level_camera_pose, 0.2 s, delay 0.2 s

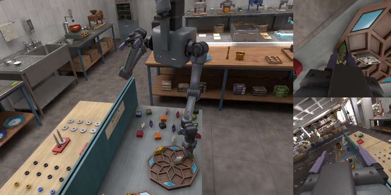R -141 367 1116, -35 8 -93, -90 26 35, 94. L 210 1097 921, -1 100 0, -85 -1 -52, 30. Base. Camera 1143, -5 55 83, 100 8 0
R465592529465508407410526535094 L553774480499600500415499448030 B500500500

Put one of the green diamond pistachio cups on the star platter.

L553775480500600500415500448045
